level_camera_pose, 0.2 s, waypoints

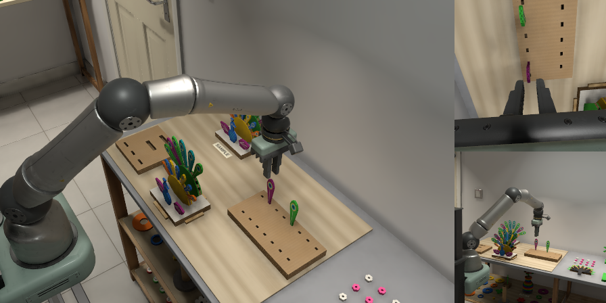R 113 814 862, -1 100 0, -83 0 -56, 18. Camera 971, 0 65 76, 100 0 0
R528703466499600500417500444018

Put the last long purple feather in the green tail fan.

R529706466500600500417500444018
